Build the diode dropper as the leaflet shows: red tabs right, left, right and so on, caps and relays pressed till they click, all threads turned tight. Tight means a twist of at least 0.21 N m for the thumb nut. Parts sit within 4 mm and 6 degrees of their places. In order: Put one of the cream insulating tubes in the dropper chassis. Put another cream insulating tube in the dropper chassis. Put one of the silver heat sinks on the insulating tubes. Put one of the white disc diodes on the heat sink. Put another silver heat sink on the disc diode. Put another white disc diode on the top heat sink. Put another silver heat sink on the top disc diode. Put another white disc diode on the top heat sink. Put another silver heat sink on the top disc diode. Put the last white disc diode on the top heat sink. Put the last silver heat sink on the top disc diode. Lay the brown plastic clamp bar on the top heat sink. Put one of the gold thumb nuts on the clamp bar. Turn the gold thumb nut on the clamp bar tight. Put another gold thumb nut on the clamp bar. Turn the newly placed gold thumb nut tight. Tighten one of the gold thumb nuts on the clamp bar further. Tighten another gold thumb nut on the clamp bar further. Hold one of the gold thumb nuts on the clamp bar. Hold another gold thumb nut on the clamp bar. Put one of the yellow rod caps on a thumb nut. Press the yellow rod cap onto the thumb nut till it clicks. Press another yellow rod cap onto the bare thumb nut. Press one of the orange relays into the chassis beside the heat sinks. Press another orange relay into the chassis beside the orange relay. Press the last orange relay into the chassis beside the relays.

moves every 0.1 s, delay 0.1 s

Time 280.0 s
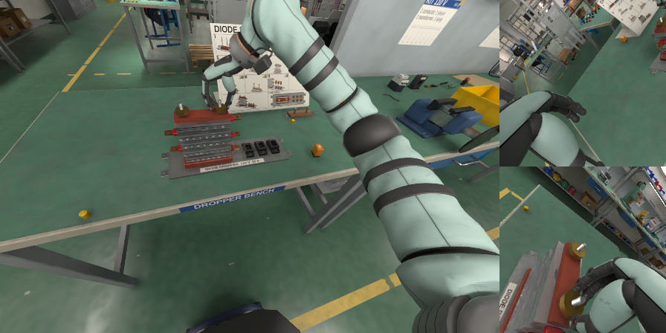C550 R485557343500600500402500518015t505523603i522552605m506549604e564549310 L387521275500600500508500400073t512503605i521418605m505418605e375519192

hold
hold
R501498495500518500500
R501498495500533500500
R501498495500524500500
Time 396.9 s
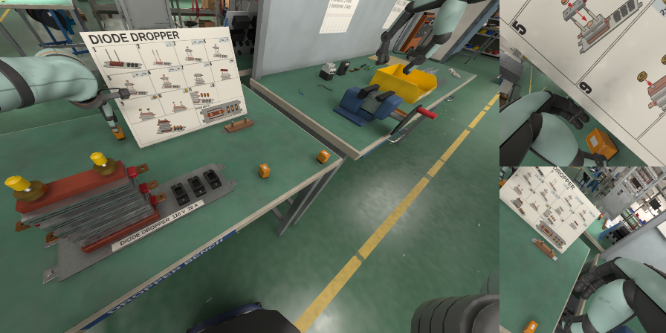C549 R564521328500600500452500588032t512517604i520562605m505562605e619522269 L402588356500600500559500419045t512489605i520432605m505432606e402531263

L500511498
L500508499
L500506499
L500503498
hold
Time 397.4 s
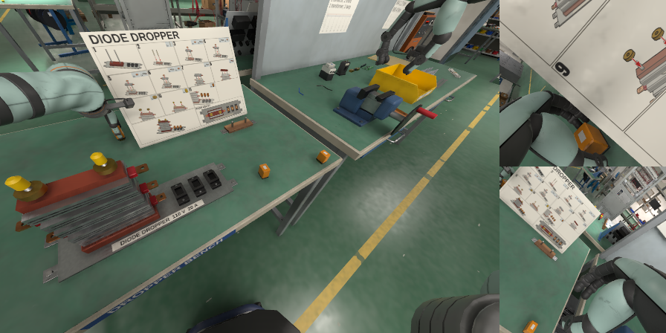C549 R564521328500600500452500588032t512517604i520562605m505562605e619522269 L402594356500600500559500419045t512489605i520432605m505432606e402534264

hold
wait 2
Lt500493500i500505500m500506500
hold
Lt500493500i500505500m500506500
Lt500495500i500505500m500506500
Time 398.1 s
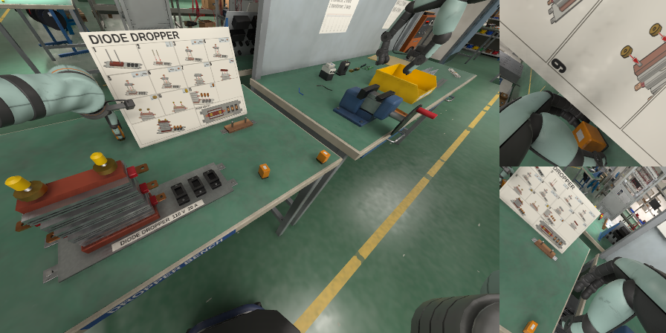C549 R564521328500600500452500588032t512517604i520562605m505562605e619522269 L402594356500600500559500419037t512485605i520435605m505436606e402534264

Lt500495500i500505500m500506500
Lt500495500i500505500m500506500
Lt500495500i500505500m500506500
Lt500500499i500505500m500501499
Lt501493498i500503499m500504498
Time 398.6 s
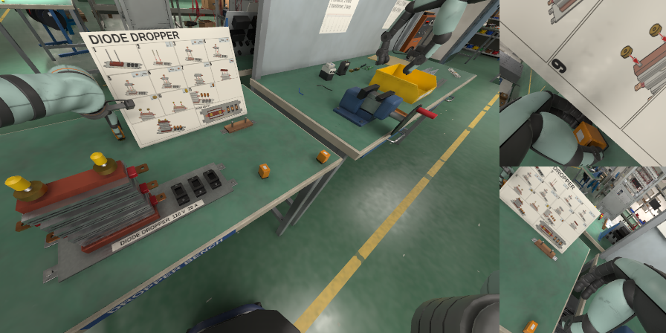C549 R564521328500600500452500588032t512517604i520562605m505562605e619522269 L402594356500600500559500419025t512480605i520442606m505442606e402534264

Lt502482495i499506498m500508496
Lt503472490i499510496m499513495
Lt503472489i499512496
Lt502473490m499514495
Li498513496m500514494
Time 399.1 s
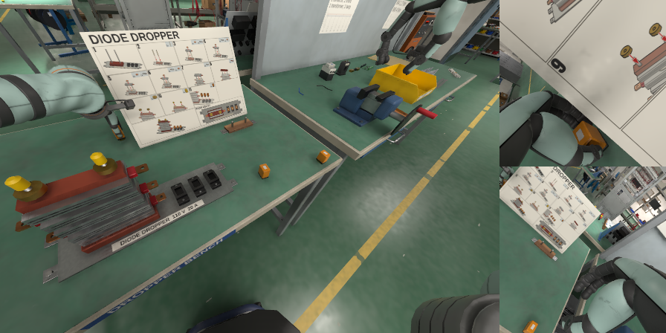C549 R564521328500600500452500588032t512517604i520562605m505562605e619522269 L402594356500600500559500419022t513478604i520443605m505443605e402534264

L500495498
L499488498
L499479498
L500470498
L500461499
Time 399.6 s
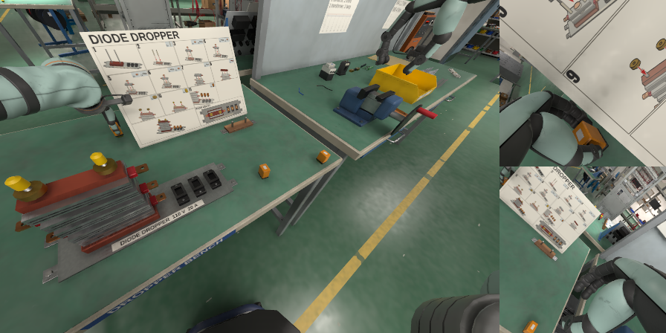C549 R564521328500600500452500588032t512517604i520562605m505562605e619522269 L402589356500600500559500419022t513478604i519443605m506443605e402532263

L500454499e508483500
L500449498e509482500
L499447498e511483500
L499448498
L500450498
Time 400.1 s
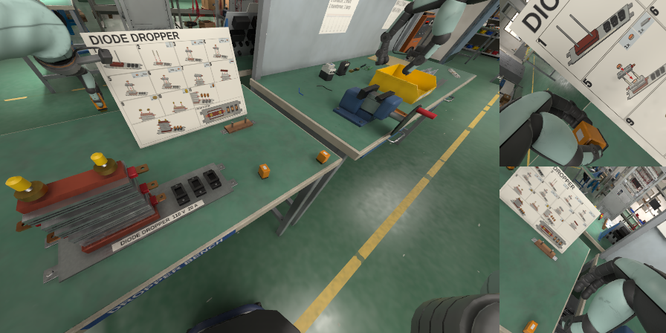C549 R564521328500600500452500588032t512517604i520562605m505562605e619522269 L402562356501600500559500419022t513478604i519443605m506443605e406520262

L500457498
L500467498
L500478498
L499490498
hold
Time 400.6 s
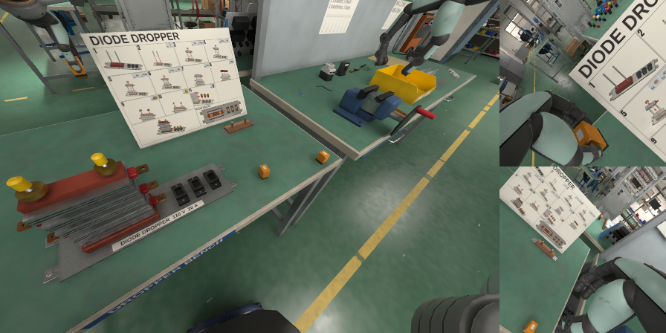C549 R564522328500600500452500588032t512517604i520562605m505562605e619522269 L402545356501600500559499419022t513478604i519443605m506443605e411516263

hold
hold
hold
L499499497
hold
hold
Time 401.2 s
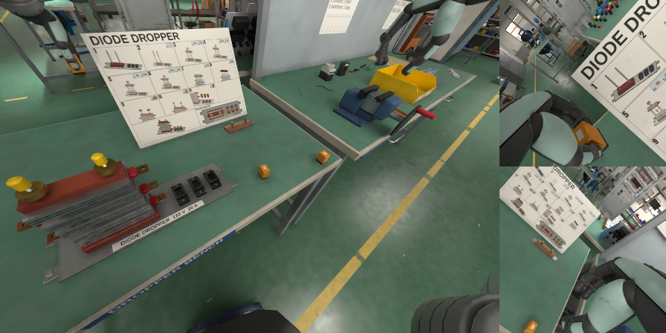C549 R564521328500600500452500588032t512517604i520562605m505562605e619522269 L402545356500600500559500419022t513478604i519443605m506443605e411516263

hold
B496499500
B485495500
R501497496 B471490501
B459487501
B452485501
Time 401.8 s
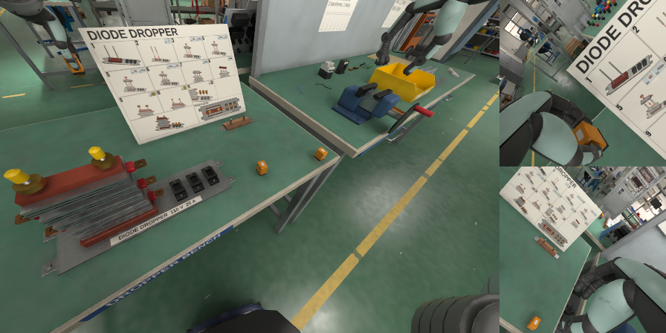C550 R564521327501600499452501588032t512517604i520562605m505562605e621522266 L402545355501600499559499419022t513478604i519443605m506443605e412515260

B451484501
L499502499 B456486501
B468490500
B483495500
hold
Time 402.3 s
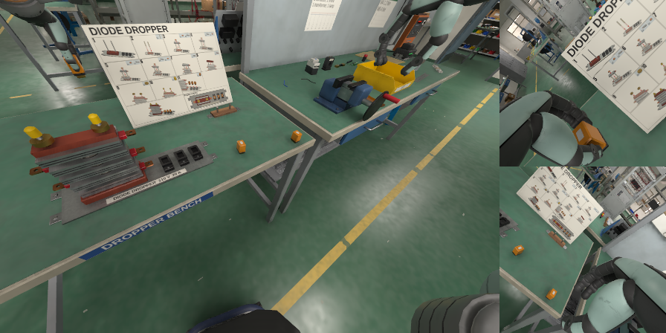C549 R563521329500600500452499588032t512517604i520562605m505562605e617523271 L401544356500600500559500419022t513478604i519443605m506443605e410517265

hold
hold
hold
hold
L501497496
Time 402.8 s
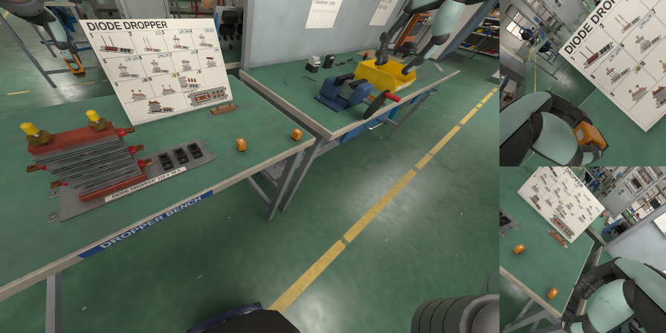C549 R564521328500600500452500588032t512517604i520562605m505562605e619522268 L402544356500600500559500419022t513478604i519443605m506443605e411516263

hold
hold
hold
L501498497
L508497494
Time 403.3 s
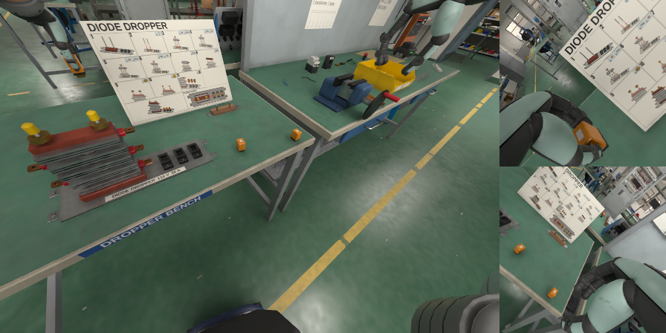C549 R564521328500600500452500588032t512517604i520562605m505562605e619522268 L402545356500600500559499419022t513478604i519443605m506443605e411516263

L516497491501501500500
L523498487
L528499482500501500500
L534499478
L539498475
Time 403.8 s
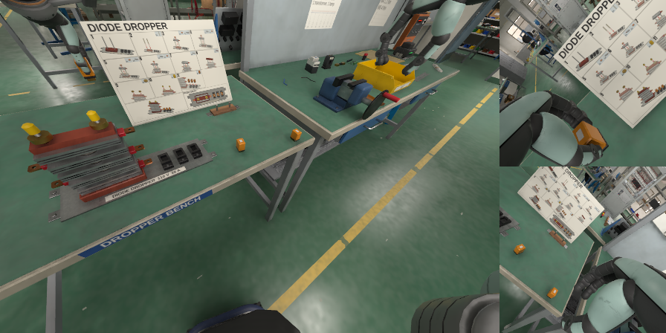C549 R564521328500600500452500588032t512517604i520562605m505562605e619522269 L412544351500600501558501418022t513478604i519443605m506443605e407512258

L542498473
L543499473
L543504474499501499500e509486496
L540511476
L531524481
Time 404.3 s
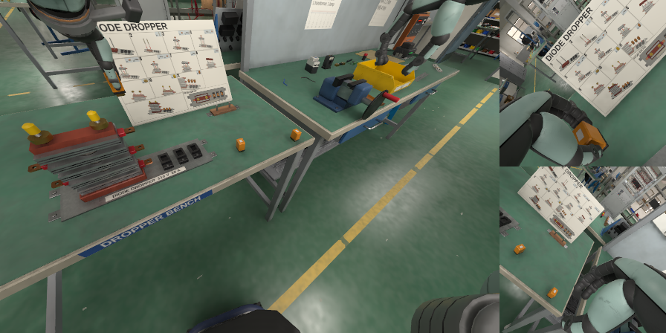C549 R564522328500600500452500588032t512517604i520562605m505562605e619522269 L437547336500600501557501418022t513478604i519443605m506443605e408503253

L521536487
L511542493
L503543497
L499539498
L499533498
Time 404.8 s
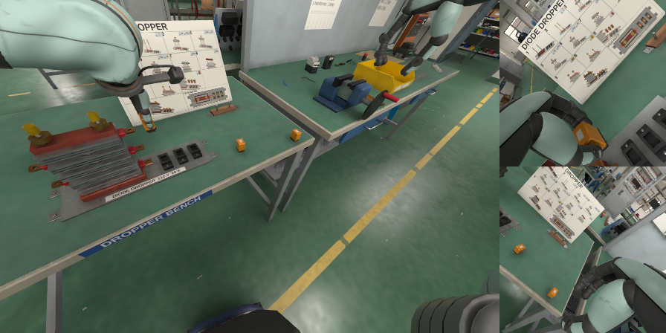C549 R564522328500600500452500588032t512517604i520562605m505562605e618522269 L445566332500600500557500418022t513478604i519443605m506443605e408507256

L500527498
L500522498
L500517498
L499511499
L499505499
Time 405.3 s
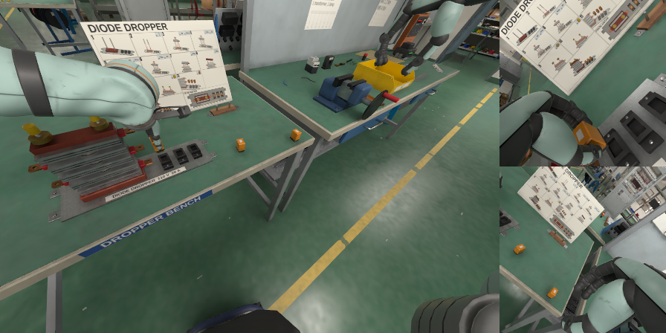C549 R564522328500600500452500588032t512517604i520562605m505562605e619522269 L445581332500600500557500418022t513478604i519443605m506443605e408514260

hold
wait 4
L499498499
hold
hold
L500502500t503470488i499514496m498516494
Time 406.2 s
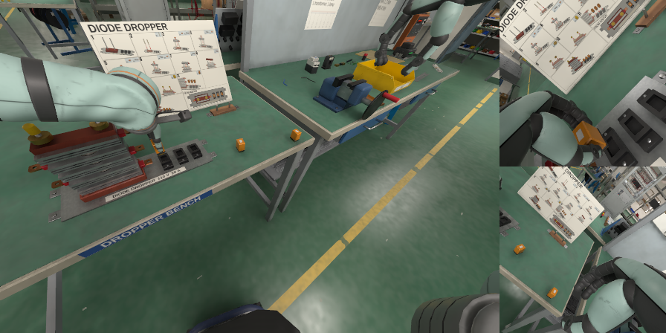C549 R564522328500600500452500588032t512517604i520562605m505562605e619522269 L445582332500600500557500418022t513478604i519443605m506443605e408515260

L500507500500501500500t503468486i499516495m498517493
L500509500t503467486
L500508500500501500500t503467485
L500507499
L500505498
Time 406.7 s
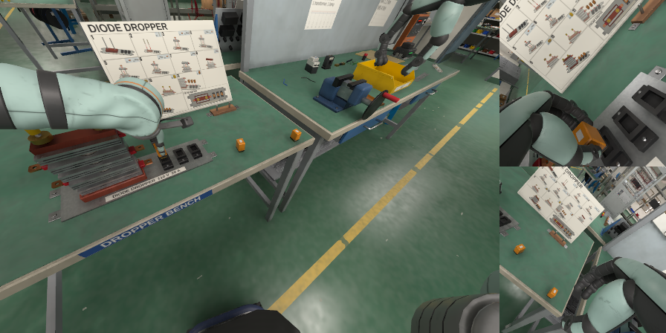C549 R564522328500600500452500588032t512517604i520562605m505562605e619522269 L445587332500600500556500417022t512478604i520443605m504443605e408517262

L500502498
L500501499
L499502499
L499503499
L499505499
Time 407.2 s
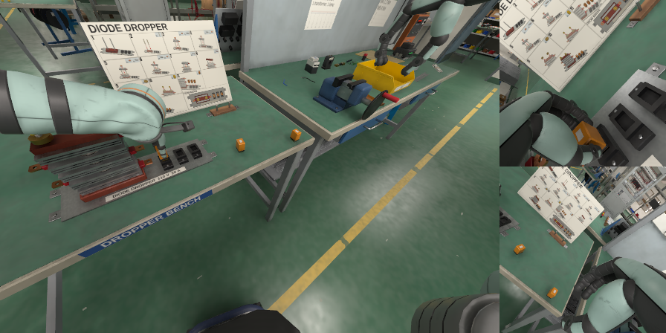C549 R564522328500600500452500588032t512517604i520562605m505562605e618522269 L445589333500600500556500417022t512478604i520443605m504443605e408518263

L499507499
L499508499
L498508499
L498509499
L499507499
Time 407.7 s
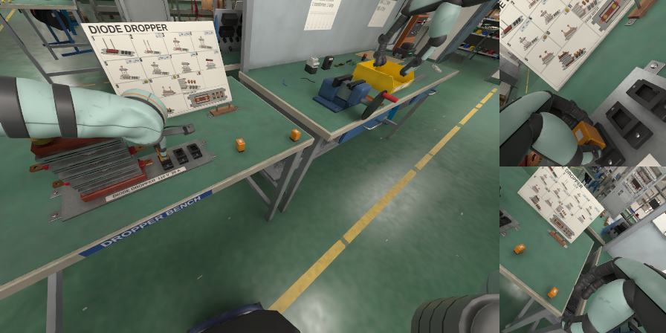C549 R564522329500600500452500588032t512517604i520562605m505562605e618523270 L445591333500600500556500417022t512478604i520443605m504444605e408520264

L499507499
hold
L499504499
L499501499
L499498499
L499496499
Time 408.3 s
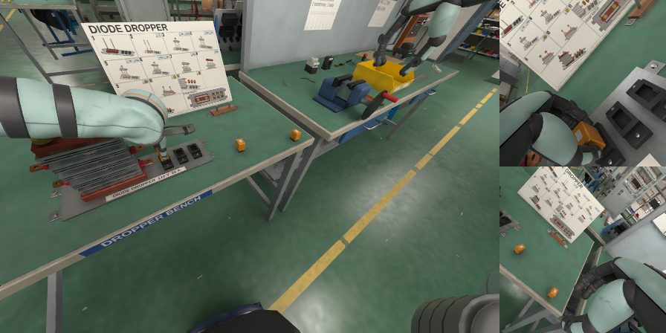C549 R564522329500600500452500588032t512517604i520562605m505562605e618523270 L445591333500600500556500417022t512478604i520443605m504444605e408520264

hold
hold
R493503500t500497500i500502500m500503500 Lt503474490i498512496m501513494
R486510503t500493500i500506500m500506500 Lt501491498i499504499m500505499
R479516506500501500500 L499497499t500501500i500499500m499500500
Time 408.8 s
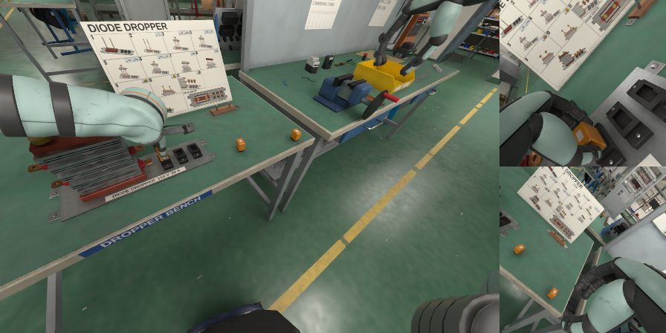C549 R563522329500600500452500588033t512517604i520562605m505562605e618523269 L445590332500600500556500417022t512478604i520443605m504443605e408519263

R474520508 Lt500501500m499499500
R468525509500501500500 Lt500501500i500498500m500498500
R463529511500502500500 L499496498t500501500i500498500m500498500
R461531512 L499489498t500506499i500494500m500494499
R461532512501501500500 L499481498t500510499i500491500m501492499
